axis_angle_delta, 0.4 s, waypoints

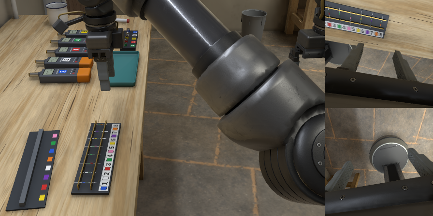R 455 44 1004, 0 0 -100, 0 -100 0, 110. L 546 500 1002, 0 -4 -100, 99 -15 1, 60. Camera -256 475 1397, 85 -11 -51, -12 -99 0

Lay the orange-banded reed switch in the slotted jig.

right position: 0.0 0.0 0.0
left position: 0.0 0.0 0.4; rotation: -0.03 0.99 0.16 0.2
